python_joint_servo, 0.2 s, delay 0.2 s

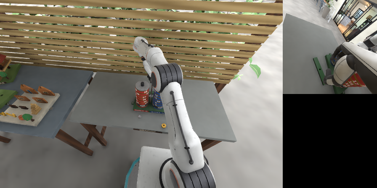R joints -22 52 54 -73 140 96, 646 137 127, -2 -3 -100, -63 -77 4, 25, tips 23 34 155, 24 98 156, 9 62 106, -14 57 94, -30 55 84. Torso joints 475. Base. Camera 18 167 736, 63 8 -77, 12 -99 0
arm.servo_j([-0.377, 0.900, 0.938, -1.277, 2.448, 1.679])
arm.gripper.move(0.025)
arm.move_thumb(0.023, 0.034, 0.155)
arm.move_index(0.024, 0.098, 0.156)
arm.move_middle(0.009, 0.062, 0.106)
arm.move_ring(-0.014, 0.057, 0.094)
arm.move_little(-0.030, 0.055, 0.084)
torso.move(0.475)
base.move(0.000, 0.000, 0.000)

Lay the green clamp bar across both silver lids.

arm.servo_j([-0.315, 1.031, 0.803, -1.229, 2.591, 1.817])
arm.gripper.move(0.024)
arm.move_thumb(0.024, 0.035, 0.155)
arm.move_index(0.023, 0.098, 0.156)
arm.move_ring(-0.014, 0.057, 0.093)
